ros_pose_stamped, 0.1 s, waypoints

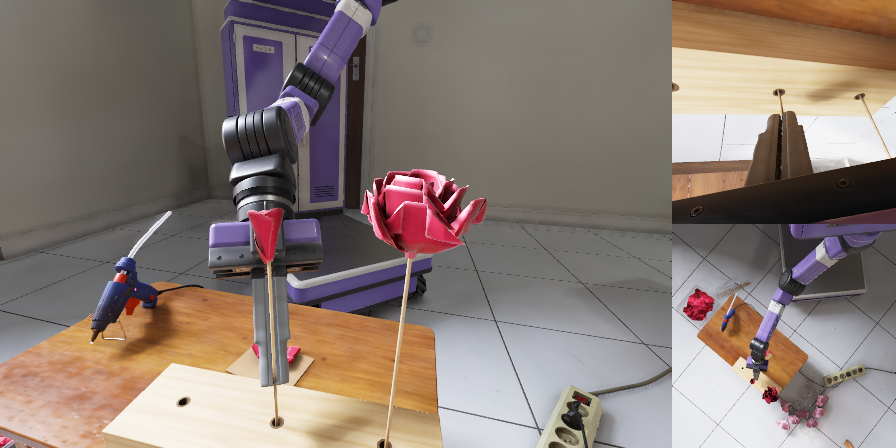R 827 -467 359, 61 -18 -77, 29 96 0, 1. Camera 1060 -539 571, -83 48 -28, 50 87 2
pose: {position: {x: 0.8266, y: -0.4665, z: 0.3590}, orientation: {x: 0.138, y: 0.930, z: -0.049, w: 0.337}}
gripper: {position: 0.0014}

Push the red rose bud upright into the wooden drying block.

pose: {position: {x: 0.8264, y: -0.4662, z: 0.3575}, orientation: {x: 0.138, y: 0.932, z: -0.050, w: 0.333}}
gripper: {position: 0.0364}
